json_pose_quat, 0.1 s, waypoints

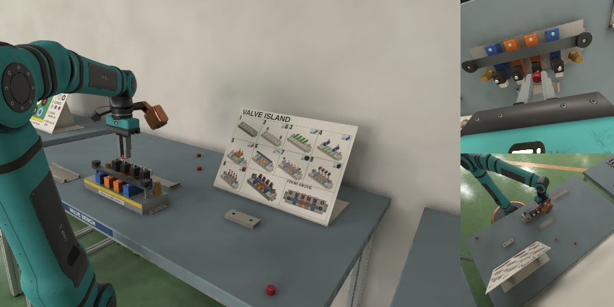R 401 136 130, 0 0 -100, 21 98 0, 17. Camera -385 -568 469, 88 37 -31, 40 -92 4
{"arm": {"position": [0.401, 0.136, 0.130], "rotation": [0.001, 0.106, 0.994, -0.001], "gripper": 0.017}}

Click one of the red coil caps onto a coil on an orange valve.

{"arm": {"position": [0.400, 0.136, 0.127], "rotation": [0.002, 0.106, 0.994, 0.000], "gripper": 0.008}}
